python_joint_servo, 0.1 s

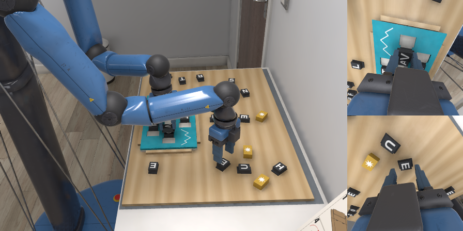R joints -6 19 78 0 -98 50, 553 -168 845, 0 0 -100, -69 -72 0, 49. L joints -38 0 106 2 -98 -54, 374 -22 855, 7 -10 -99, -100 2 -8, 33. Torso joints 728. Base. Camera 443 -947 1590, -4 80 -60, 100 1 -6
right.servo_j([-0.104, 0.340, 1.370, -0.003, -1.711, 0.869])
right.gripper.move(0.049)
left.servo_j([-0.657, -0.008, 1.845, 0.038, -1.714, -0.935])
left.gripper.move(0.033)
torso.move(0.728)
base.move(0.000, 0.000, 0.000)

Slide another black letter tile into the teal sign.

right.servo_j([-0.100, 0.337, 1.371, -0.005, -1.703, 0.853])
left.servo_j([-0.706, 0.031, 1.769, 0.044, -1.663, -0.868])
left.gripper.move(0.023)
